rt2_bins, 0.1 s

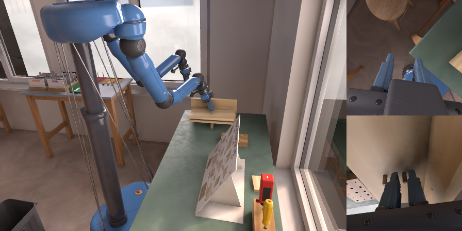R 598 -57 924, 34 -20 -92, 60 80 5, 17. L 592 261 1003, 21 2 -98, -17 -98 -5, 36. Base. Camera -235 -1308 1648, 36 81 -46, 90 -43 -6

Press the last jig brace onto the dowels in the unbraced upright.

0 128 128 130 128 128 128 208 128 128 128 128 128 128 156 128 128 128
